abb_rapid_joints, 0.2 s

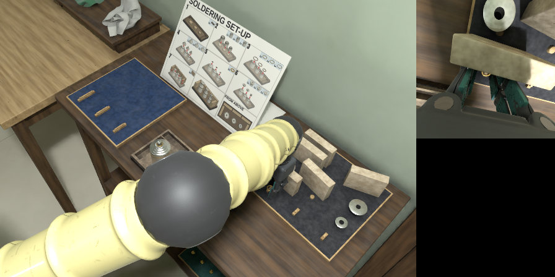R joints 140 36 4 94 -41 -50 19, 751 -496 35, 0 0 -100, -19 -98 0, 30. Torso joints 506. Camera 199 -687 977, 49 36 -79, 60 -80 0
MoveAbsJ [140.4,36.0,4.4,94.3,-40.7,-49.8,18.8], vmax, fine, tool0;
g_MoveTo 29.7;
Set_torso [505.6];

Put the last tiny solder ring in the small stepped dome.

MoveAbsJ [140.3,36.0,4.3,94.3,-40.7,-49.7,18.9], vmax, fine, tool0;
